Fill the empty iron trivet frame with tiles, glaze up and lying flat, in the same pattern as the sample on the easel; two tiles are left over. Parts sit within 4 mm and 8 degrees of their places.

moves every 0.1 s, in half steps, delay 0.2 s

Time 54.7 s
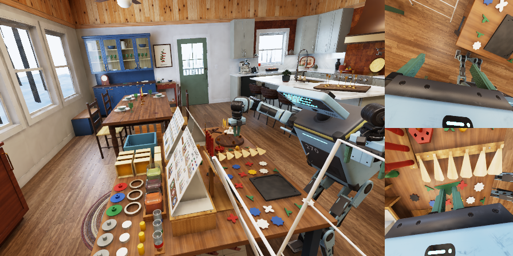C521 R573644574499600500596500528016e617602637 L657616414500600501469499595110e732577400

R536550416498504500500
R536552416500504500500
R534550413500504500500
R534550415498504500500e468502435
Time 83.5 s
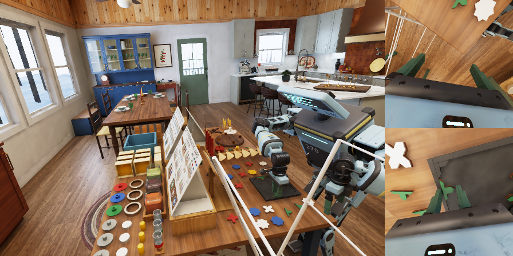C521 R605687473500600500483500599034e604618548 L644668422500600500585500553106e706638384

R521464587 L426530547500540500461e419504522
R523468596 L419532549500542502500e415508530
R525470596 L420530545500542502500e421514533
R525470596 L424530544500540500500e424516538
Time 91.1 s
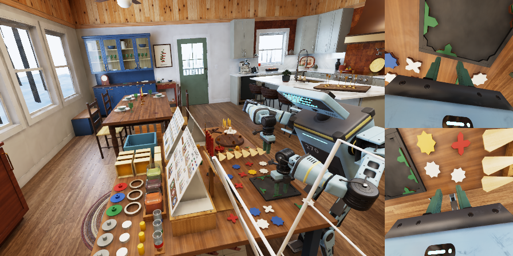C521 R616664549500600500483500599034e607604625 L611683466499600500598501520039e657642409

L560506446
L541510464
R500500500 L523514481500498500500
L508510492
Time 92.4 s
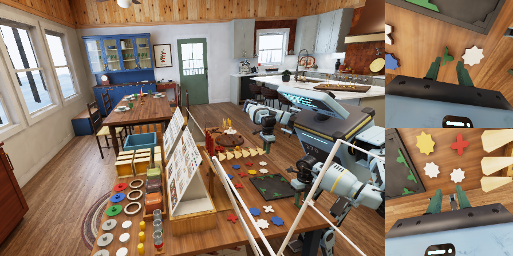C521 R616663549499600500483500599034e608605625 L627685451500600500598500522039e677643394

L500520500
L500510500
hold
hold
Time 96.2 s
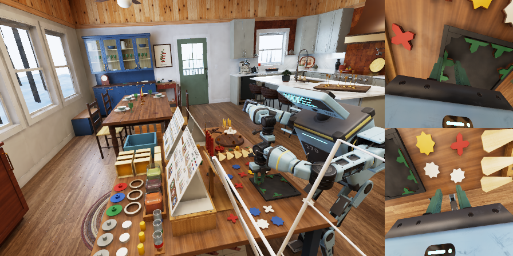C521 R616663549499600500483500599034e608605625 L589686498500600500598500518029e639639439

L500514500
L500510500
hold
hold
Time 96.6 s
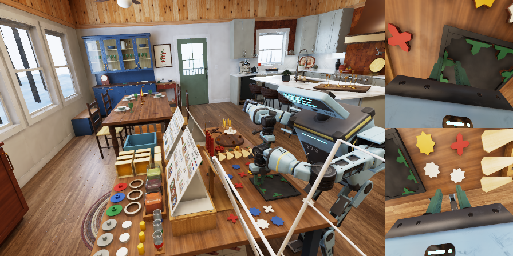C521 R616663549499600500483500599034e608605625 L589689498500600500598500518029e639640439

hold
L500500500500500500510
L500500500500500500505
hold
hold
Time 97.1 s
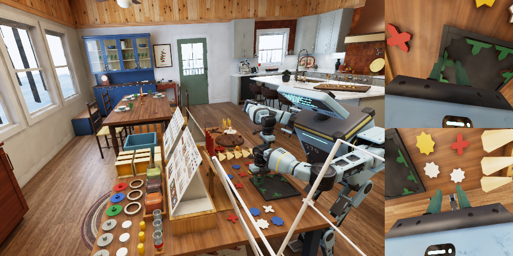C521 R616663549499600500483500599034e608605625 L589689498500600500598500518037e639640439

hold
hold
R483508492500498498518 L499480496
R461516481500496498500e489504483 L501462488
R437528469500494500500e482510471 L504454456e508470465
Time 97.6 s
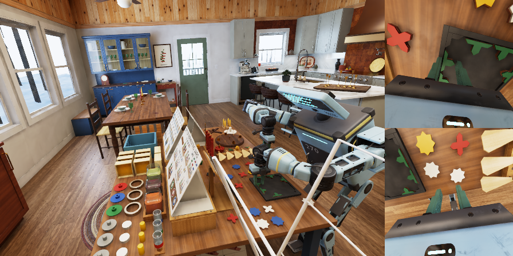C521 R615664549500600500483500599034e608605625 L589689498500600500598500518034e639641439

R419536459500492502500e476518462 L509454424
R410542453500492500500e473522455 L510456404
R406544452500490500500e474522451 L513462398
R406542454500490502500 L514464396498498498500
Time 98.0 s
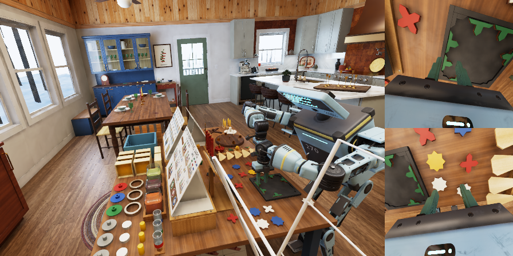C521 R601670541500600500478500598052e604607619 L591679486499600500598501518034e641635431

R407542456500490502500 L512464396
R419540459500492502500 L512466396
R432536466500494502500 L513466400
R456528478500496502500 L512468412e539476456
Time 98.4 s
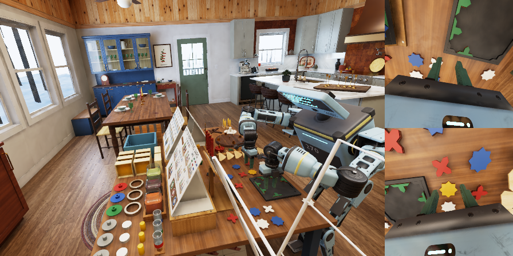C521 R581679531501600501471500596052e598613607 L593671464500600500598500518034e650632416

R478522489 L508474428e535464463
R491514496 L506482448e527470473
R498506500500498500500 L503490468
L502494484
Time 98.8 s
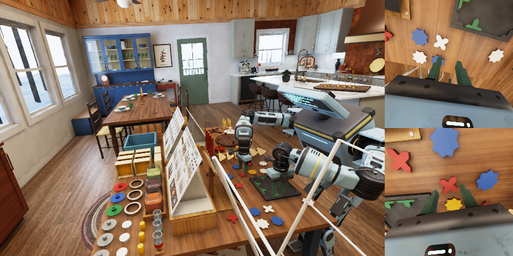C521 R572685527500600501469500595052e596617599 L595665446500600500598500518034e658626406

hold
hold
L500500500
hold
hold
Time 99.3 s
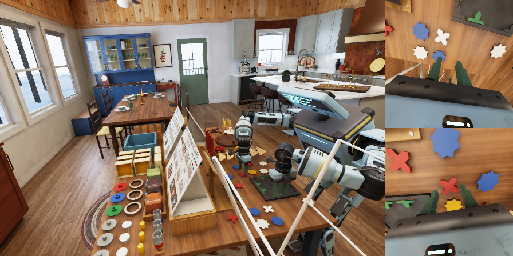C521 R572685527500600501468500595052e596618599 L596664443500600500598500518034e660625404

R500516502e500502500
R500532502498502500500e500510502
R500532500
R500520500
R500508500
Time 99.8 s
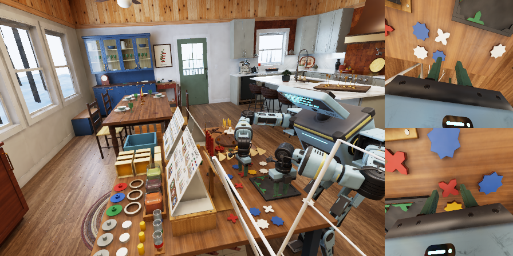C521 R572690527500600500469500595052e596619599 L596663443500600500598500518034e660624404

hold
hold
R500500500500500500488
hold
hold
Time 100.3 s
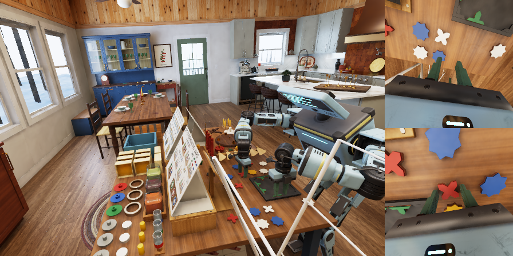C521 R572691527500600500469500595052e596620599 L596664443500600500598500518034e660624404

hold
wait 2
R500482500
R503462497500496500500
R523452479500484500500
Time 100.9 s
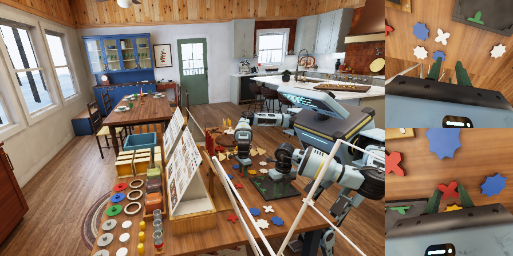C521 R572691527500600500469500595042e596620599 L596663443500600500598500518034e660624404

R547454455500472500500
R564470437500460500500
R572490428500454500500e496486444
R574500427500452500500
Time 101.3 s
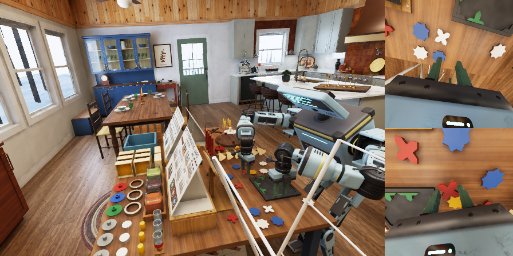C521 R577682523500600500458500591042e596616597 L596663443500600500598500518034e660624404

R574500429500452500500
R563506439500460500500
R550512452500468500500
R529518472500482500500
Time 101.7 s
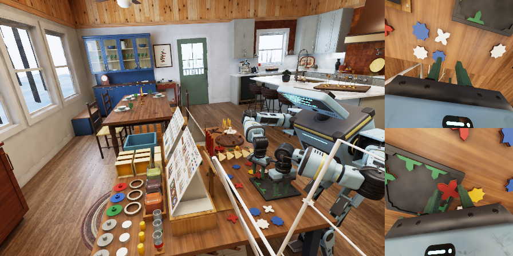C521 R593681507500600500429500570042e595614583 L596664443500600500598500518034e660625404

R512522491500494498500
R502516498
R500504500498500500500
hold
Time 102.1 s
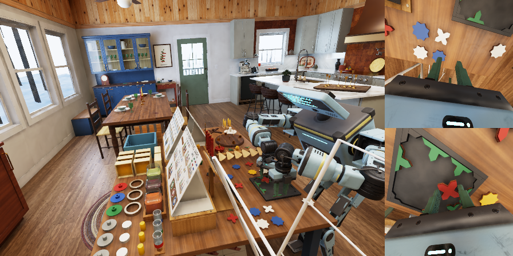C521 R601685500500600501419500559042e596617576 L596663443500600500598500518034e660625404

R500500500
hold
hold
hold
R498502498500498500500
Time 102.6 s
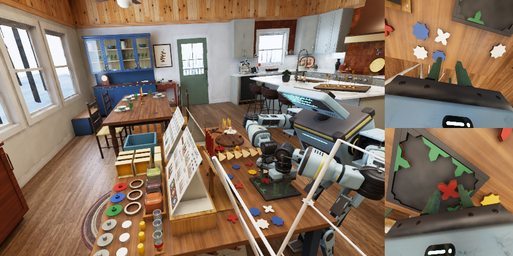C521 R600685500500600500419500559042e596617576 L596664443500600500598500518034e660625404

R497506495
R497508497502498500500
R498510500
R500514500
R500516500
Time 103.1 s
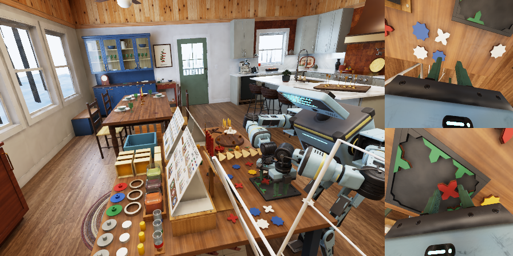C521 R600686499500600500418500558042e596618575 L596664443500600500598500518034e660625404

R500512500
hold
hold
R500502500500500500505
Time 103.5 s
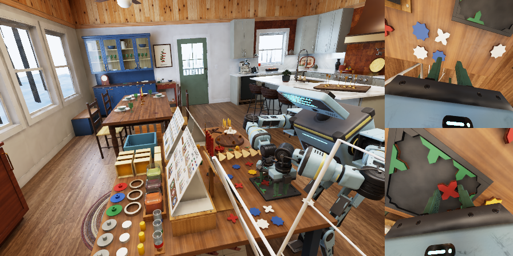C521 R600689499500600501418500558042e596619575 L596663443500600500598500518034e660625404

hold
hold
hold
hold
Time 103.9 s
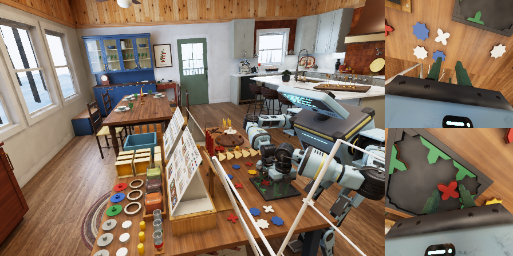C521 R600689499500600500418500558047e595620575 L596664443500600500598500518034e660625404

hold
R499480504500504500500
R497464514500512500505
R493466550500540500500e499470551
R489480586500568500500e499474586
R484490607500584500500e501484605
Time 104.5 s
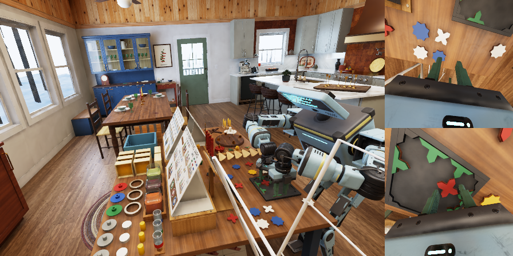C521 R600685501500600500421500561050e595617576 L596664443500600500598500518034e660625404

R483498611500588500500e510492607
R483500611500590500500e518496611
R485500611500590500500e526494609
R485498609500588500500
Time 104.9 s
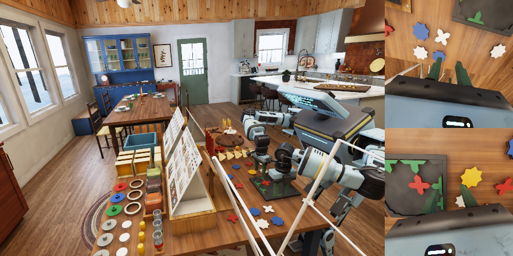C521 R596683522500600500467500594052e596613597 L596664443500600500598500518034e660625404

R486500607502588498500
R486502595502578498500
R488504577500562500500
R492510552502542500500
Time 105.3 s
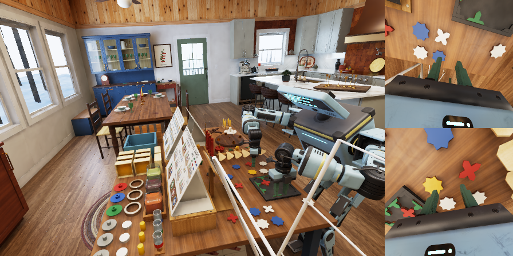C521 R593683546500600500534500594052e603613621 L596664443500600500598500518034e661624404

R496514528502524500500
R498512510
hold
R500500500500500500500
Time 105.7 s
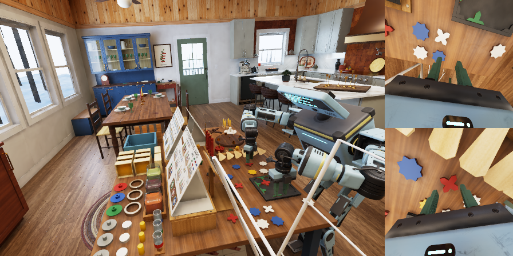C521 R591685558500600500564500577052e609616632 L596663443500600500598500518034e661624404

hold
hold
R500518502
R499534504e498508498
R500532502
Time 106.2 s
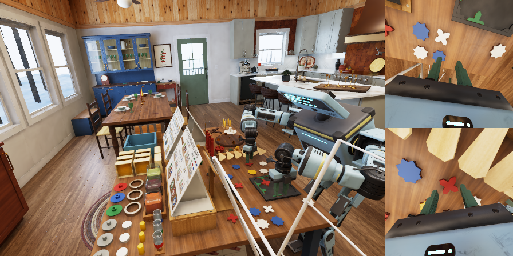C521 R591685559500600500565500576052e609616632 L596663443500600500598500518034e660624404

R500520500
hold
R500502500
hold
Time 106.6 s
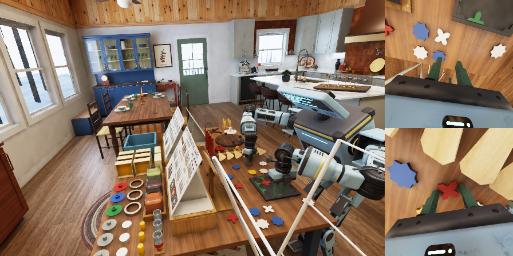C521 R591692559500600500565500576052e609618632 L596663443500600500598500518034e660624404

R500500500500500500487
hold
hold
hold
hold
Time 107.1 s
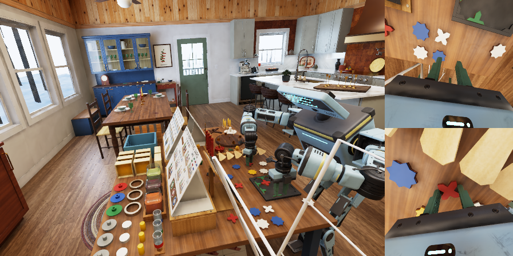C521 R591692559500600500565500576042e609618632 L596663443500600500598500518034e660624404

hold
R500482500
R501462494
R511452470
R523454444500498500500
R534470422500496500500e468474435
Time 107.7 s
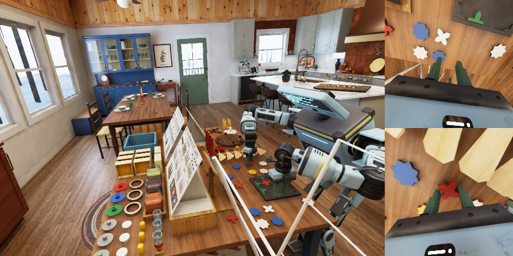C521 R591688559500600500565500576042e609617632 L596663443500600500598500518034e660624404

R541488409500496500500e462476413
R542498405500496500500e464484408
R541498403500496500500e468490398
R542500405500496500500e474496398
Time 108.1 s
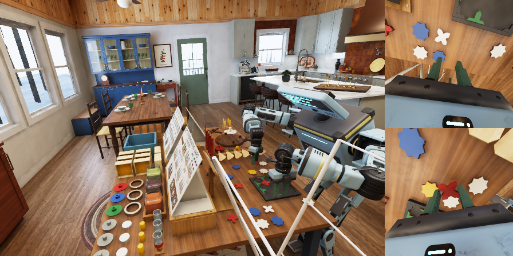C521 R598681543500600500563500578042e603612618 L596664443500600500598500518034e660625404

R542500405500496500500e482494401
R540502407500496500500e488498401
R539502409498496500500e495498405
R534506422498496500500
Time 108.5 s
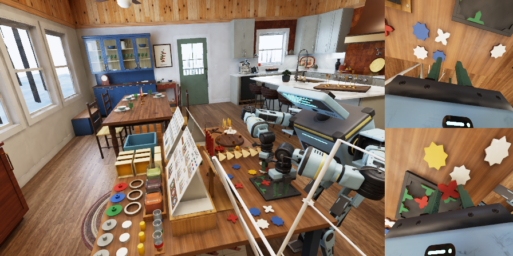C521 R607681522500600500560500580042e597610596 L596664443500600500598500518034e660625404

R526512440500496500500
R514518464
R507522487
R500516498
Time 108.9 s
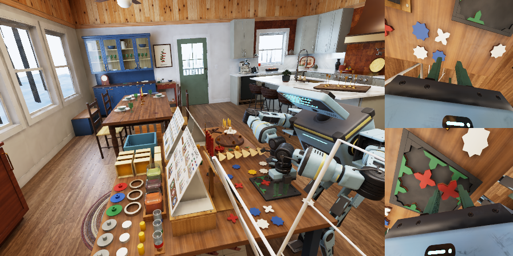C521 R615682505500600501558499581042e596610577 L596664443500600500598500518034e660625404

hold
R500500500
hold
hold
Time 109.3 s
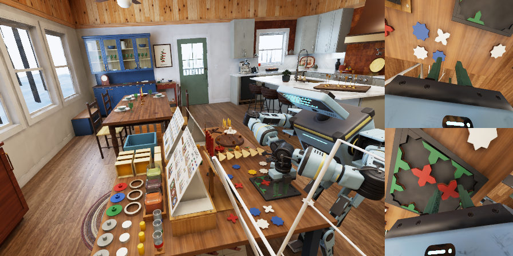C521 R616686503500600500558500582042e596612575 L596663443500600500598500518034e660625404

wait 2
R498502498
R497504495
R499508496
R500510498
R500514500
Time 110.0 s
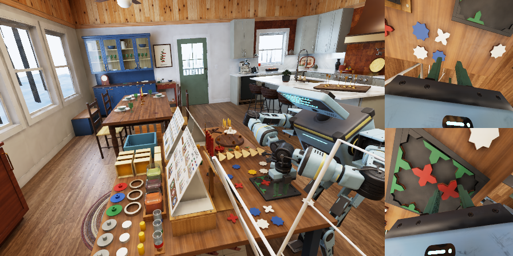C521 R615686502500600500558500582042e596613575 L596663443500600500598500518034e660625404

R500516500
R500512500
hold
hold
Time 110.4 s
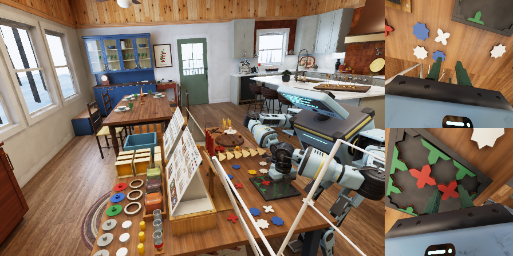C521 R615689502500600500558500582042e596615574 L596664443500600500598500518034e660625404

R500500500500500500505
hold
hold
hold
hold
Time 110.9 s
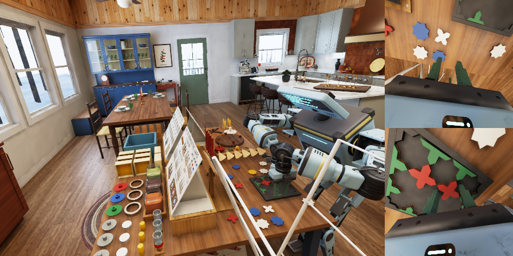C521 R615689502500600500558500582047e596615574 L596664443500600500598500518034e660625404

hold
R499482504 L502480500
R499464512500500500491 L502456500
R498458545 L502428502e501444504
R494464579e500474582 L503410503e504416509
R494472597e503476601 L500408502e505418513
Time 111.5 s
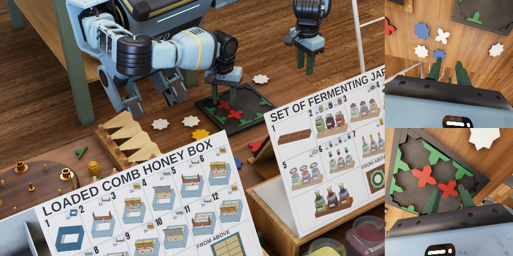C538 R508770633500600500404500527038e446697591 L572743635500600500450500587034e586707708

R404478460e396484474 L501422498e485436498
R403484459e388494479 L504450498e488460497
R404482458500502500500e383496487 L502466497e490474496
R404482458e380502495 L501484498
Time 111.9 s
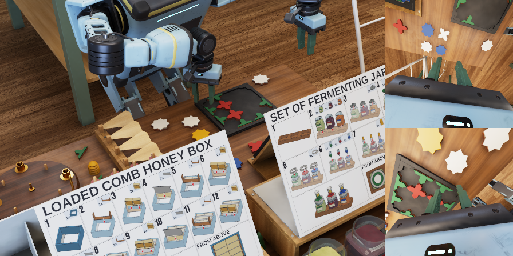C538 R490763625500600500404500527038e426693585 L571725635500600500450500587034e584691708

R404480458e376504504
R404482458e373510514
R403484459e375518525
R401486458e378522536
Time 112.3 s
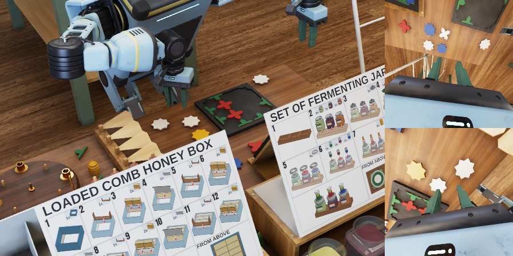C538 R469759616501600500404501528038e400693583 L572720634500600500450500587034e583687708

R404490458
R404494458
R402498457501502503500
R402500457
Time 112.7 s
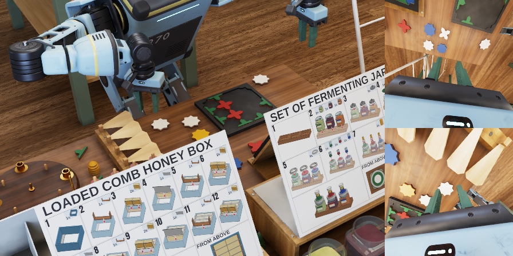C538 R447756607501600500404501528038e372698591 L572720635500600500450500587034e583687708

R401500454
R403502455
R403508455500500500500
R406522457e446548577
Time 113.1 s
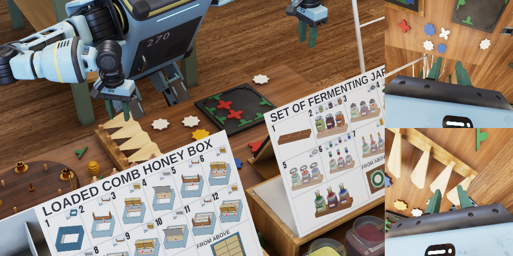C538 R426756597500600500404500529038e349709606 L572721635500600500450500587034e583687708

R411536460499502502500e459544569
R429544467e470530554
R445546475e478518543
R466538486
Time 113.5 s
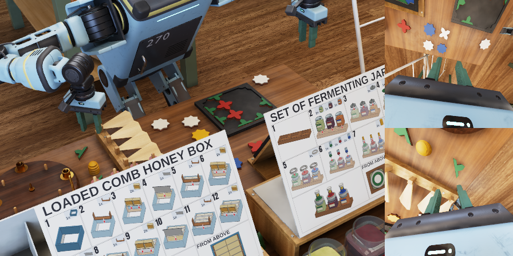C538 R405761589501600500404501529038e337719623 L572721635500600500450500587034e583688708

R484528492
R495516497
hold
hold
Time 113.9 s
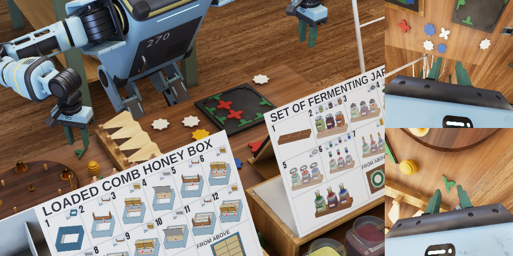C538 R397769585500600500405500530038e334721629 L572720635500600500450500587034e583688708

hold
hold
R496518500
R493534500
R493530500500502500500
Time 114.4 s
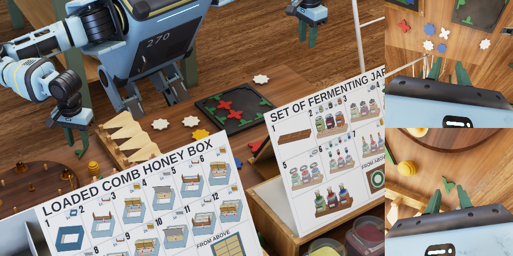C538 R397770585500600500405500530038e334721629 L572720635500600500450500587034e583688708

R497518501
R500508500
hold
hold
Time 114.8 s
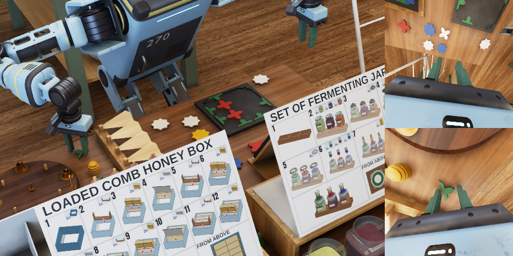C538 R396776585500600500405500531038e334721630 L572720635500600500450500587034e582688708

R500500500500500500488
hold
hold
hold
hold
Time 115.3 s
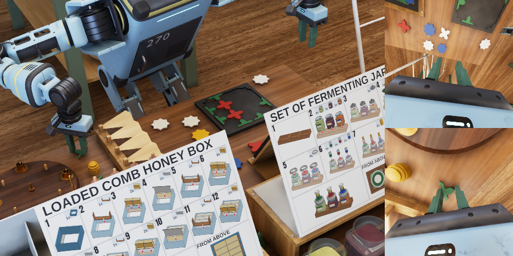C538 R396776585500600500405500531029e334721630 L572720635500600500450500587034e583688708

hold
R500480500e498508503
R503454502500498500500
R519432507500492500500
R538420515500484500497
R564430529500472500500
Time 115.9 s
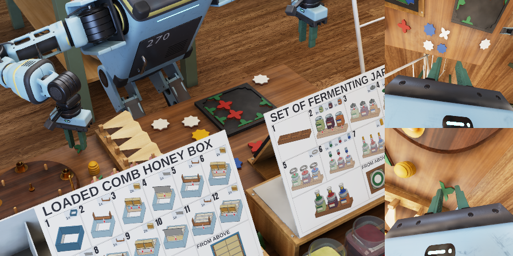C538 R396769585500600500404500529029e334722630 L572720635500600500450500587034e582688708

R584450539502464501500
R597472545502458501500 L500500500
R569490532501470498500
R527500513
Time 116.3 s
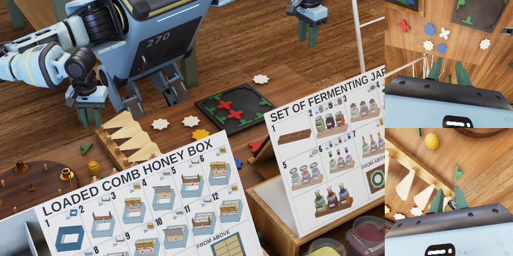C538 R412756592499600499400499507026e339716620 L572720635500600500450500587034e582688708

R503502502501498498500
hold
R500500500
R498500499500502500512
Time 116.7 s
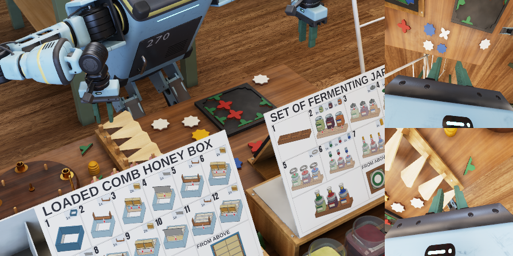C538 R418755595500600500400500498026e344712612 L571720635500600500450500587034e583688708

R482502495500514500500
R460506489500528500500
R438520482500542500500
R424536478500552500500
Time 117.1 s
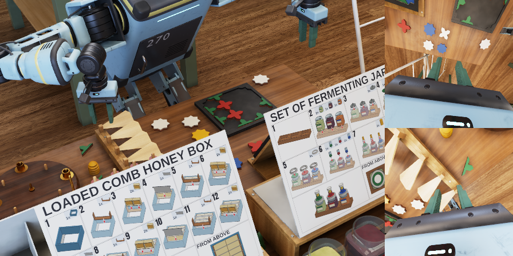C538 R415756594500600500400500505038e343713614 L572721635500600500450500587034e583688708

R434550481500548500500
R454554487499534502500e479520544
R475544491499518502500
R490530496500508500500
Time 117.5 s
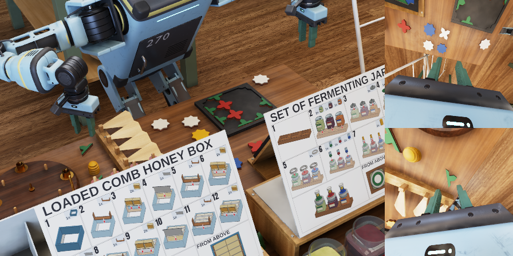C538 R401764590500600500408500538038e335718627 L572720635500600500450500587034e583688708

R497516501
hold
hold
hold
